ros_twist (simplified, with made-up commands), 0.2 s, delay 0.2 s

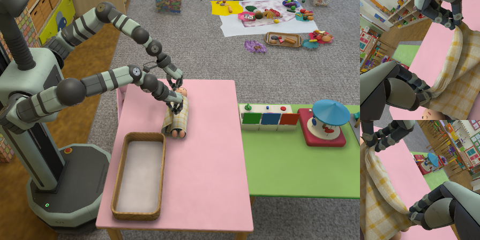R 620 -41 139, 1 0 -100, 94 34 1, 0, tips 11 31 104, 17 40 105, 3 40 105, -11 38 102. L 610 99 136, 1 0 -100, -94 35 -1, 0, tips 12 -31 104, 18 -41 105, 4 -40 105, -11 -38 103. Base. Camera 709 -958 1057, -5 68 -73, 100 6 -1

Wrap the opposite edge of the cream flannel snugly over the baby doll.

right_twist: {linear: {x: 0.149, y: 0.007, z: -0.123}, angular: {x: -0.01, y: -0.02, z: -0.01}}
right_gripper: {position: 0.000}
right_thumb: {thumb_x: 0.000, thumb_y: 0.000, thumb_z: 0.000}
right_index: {index_x: 0.000, index_y: 0.000, index_z: 0.000}
right_middle: {middle_x: 0.000, middle_y: 0.000, middle_z: 0.000}
right_ring: {ring_x: 0.000, ring_y: 0.000, ring_z: 0.000}
left_twist: {linear: {x: 0.149, y: 0.004, z: -0.105}, angular: {x: 0.00, y: 0.00, z: 0.00}}
left_gripper: {position: 0.000}
left_thumb: {thumb_x: 0.000, thumb_y: 0.000, thumb_z: 0.000}
left_index: {index_x: 0.000, index_y: 0.000, index_z: 0.000}
left_middle: {middle_x: 0.000, middle_y: 0.000, middle_z: 0.000}
left_ring: {ring_x: 0.000, ring_y: 0.000, ring_z: 0.000}
cmd_vel: {linear: {x: 0.000, y: 0.000}, angular: {z: 0.00}}
